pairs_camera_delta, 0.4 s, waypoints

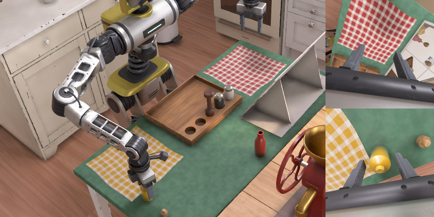R -59 278 1613, 12 74 66, 51 53 -68, 64. L 376 -340 1971, 12 73 67, 87 25 -43, 64. Base. Camera 1320, -12 -74 -67

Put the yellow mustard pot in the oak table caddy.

R: grip=-38 | L: position x=+0 y=+0 z=+0 | base forward=+0 left=+0 turn_left=+0.0
